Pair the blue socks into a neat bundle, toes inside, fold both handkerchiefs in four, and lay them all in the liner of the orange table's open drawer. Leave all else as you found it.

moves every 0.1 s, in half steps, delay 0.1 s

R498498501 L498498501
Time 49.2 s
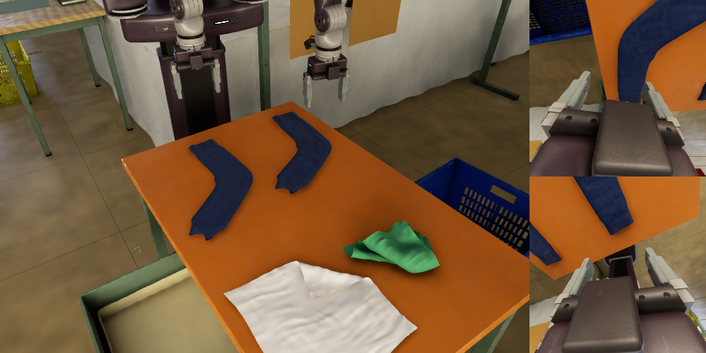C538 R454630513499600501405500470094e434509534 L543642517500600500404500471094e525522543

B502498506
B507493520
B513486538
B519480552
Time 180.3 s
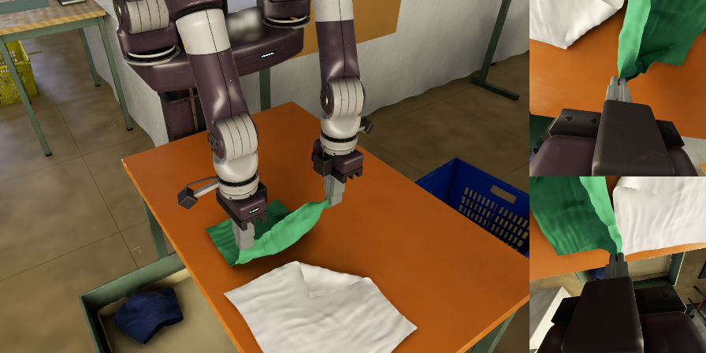C538 R489645387504600493553492416002e469528424 L535644416501600491447508584002e526532463

R464528559467500483500e492488512 L465526561466500494500e482474516
R467532554469500482500e494508505 L468528556465500496500e482494510
R470536549470500483500e497512500 L470534549463500497500e485514507
R474536543470500483500 L472534542465500498500
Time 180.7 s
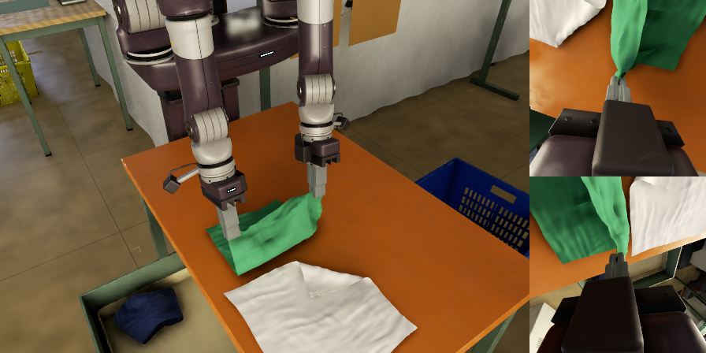C538 R483651398515595474551470420002e467527426 L528650426504595470447528580002e523529466

R476536536469500485500 L477534538466500497500
R483530530471500485500 L483528530469500497500
R490518519481500490500 L490518519480500498500
hold
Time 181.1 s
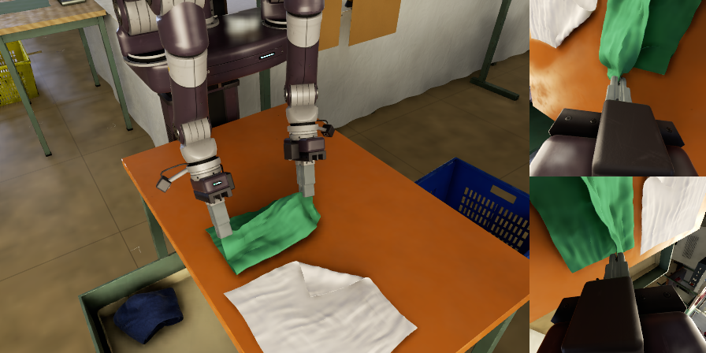C538 R478658405525586455546448428002e468540423 L523657433505585448447546571002e520539464

hold
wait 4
R501498502
hold
hold
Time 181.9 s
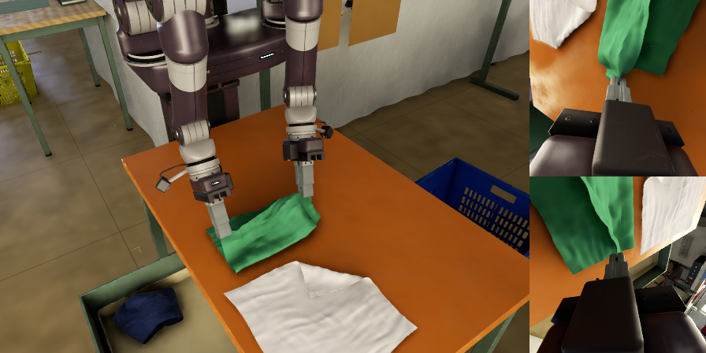C538 R478658405525585454546448428002e468540423 L523657433505585448447546571002e520539464

hold
R500470503511500507500 L500472503511500501500
R497442503522500513500 L501444504524500503500
R497424505529500515500 L498426507532500504500
R494420508530500517500 L496420511535500504500
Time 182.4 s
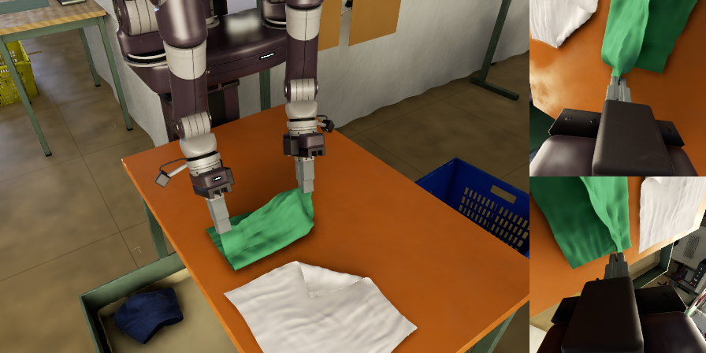C538 R478653405521589460548455425002e467532425 L524652433504589455447540575002e520531467

R489412515531500518500 L493414516535500504500
R483406523531500518500 L489408525535502504500
R479404531530500517500 L482406534532502504500
R473404539529500515500 L475404542531500503500
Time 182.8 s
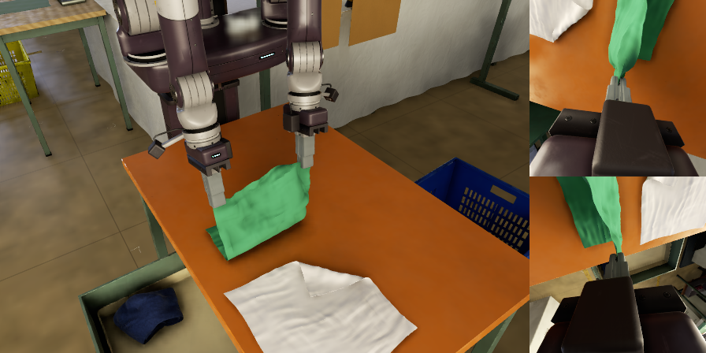C538 R475633408509598483553481417002e460507438 L522632437501598480447517583002e518510479

R469404544523500512500 L472406547527500504500
R468408548519500510500 L472410550521500503500
R467414551514500507500 L470416554515500503500
R466420553510500505500 L469420553
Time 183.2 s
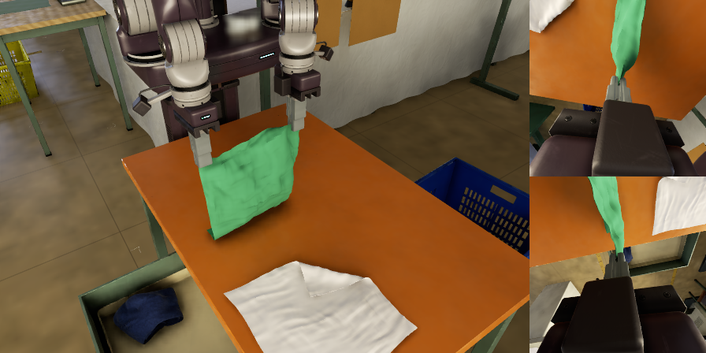C538 R470616416502600496553496416002e454497448 L517615446500600495447504584002e516501488

R470436549 L470434549506500500500
R475452539e475468550 L477452541
R487472522 L488474523
R496490508
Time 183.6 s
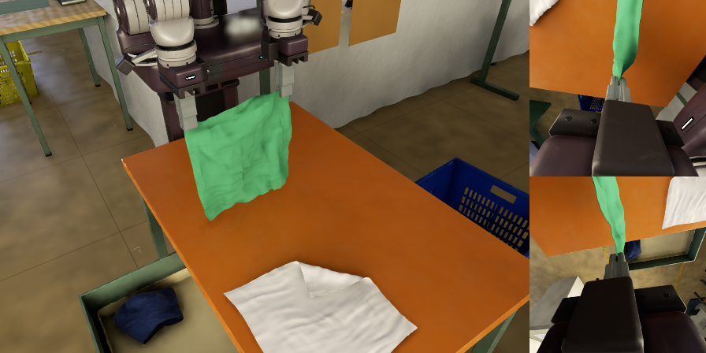C538 R464602425500600500554500416002e446488462 L512602455500600499447501585002e513492501

L500500500
hold
L500498503
hold
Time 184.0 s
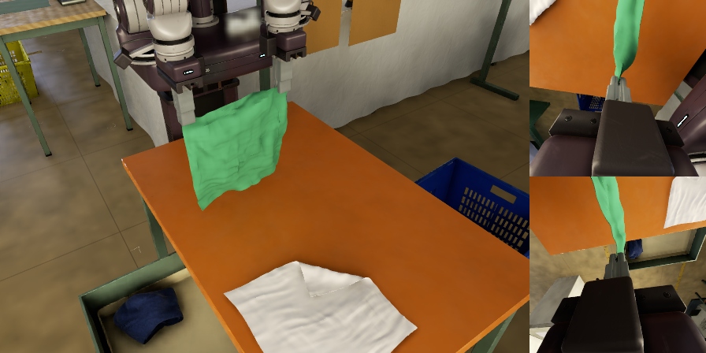C538 R463601426500600500554500416002e446488463 L511601456500600500447500585002e513491501

hold
hold
hold
hold
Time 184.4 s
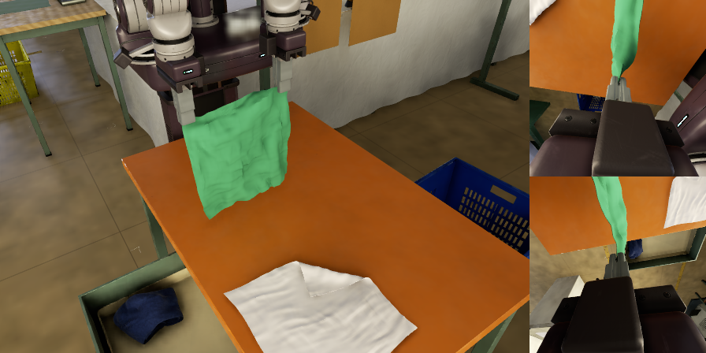C538 R463601426500600500554500416002e446488463 L511601456500600500447500585002e513491502

hold
hold
hold
hold
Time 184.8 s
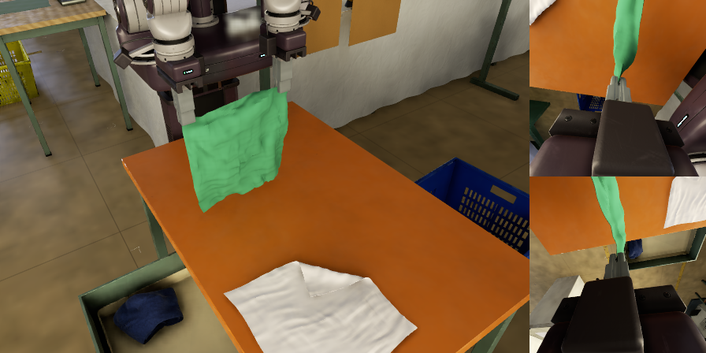C538 R463601426500600500554500416002e446488463 L511601456500600500447500585002e513491502

hold
hold
hold
hold
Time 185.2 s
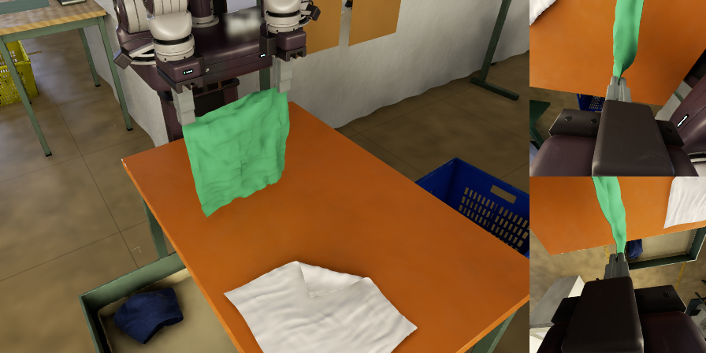C538 R463601426500600500554500416002e446488463 L511601456500600500447500585002e513491502

hold
hold
hold
hold
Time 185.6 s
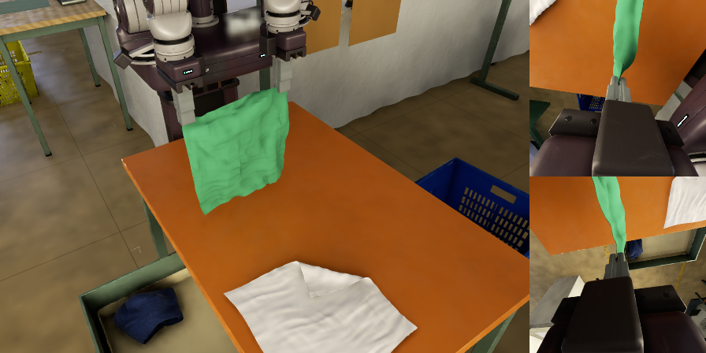C538 R463601426500600500554500416002e446488463 L511601456500600500447500585002e513491502

hold
hold
hold
hold
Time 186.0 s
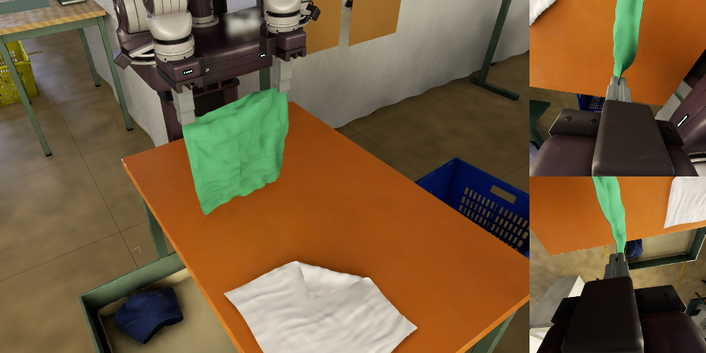C538 R463601426500600500554500416002e446488463 L511601456500600500447500585002e513491502

hold
hold
R512524498 L508528501
R522552492 L519558497
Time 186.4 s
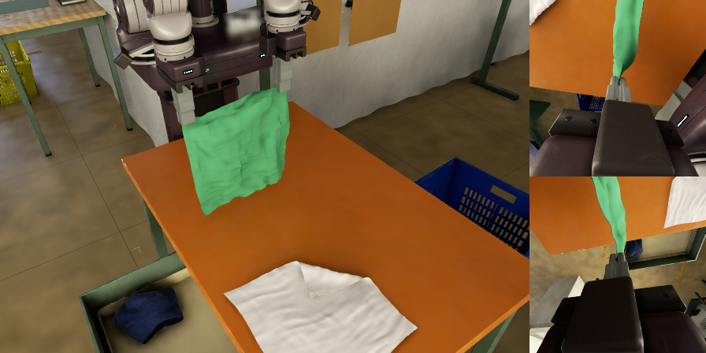C538 R463601426500600500554500416002e446488463 L511601456500600500447500585002e513491502

R529566478 L527572485
R533564464 L530570477
R532558454 L530566467
R528550450 L528558455
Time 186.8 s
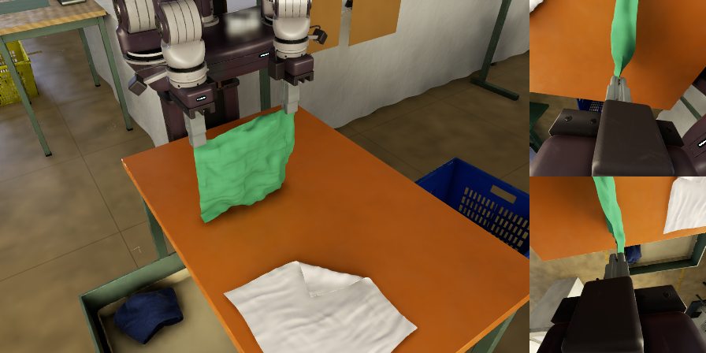C538 R469614422500600501553501415002e453495451 L516614453499600501447499585002e515498490

R526544444 L527550448
R526542441 L527546443
R528540440 L526542438
R529540439 L529540436
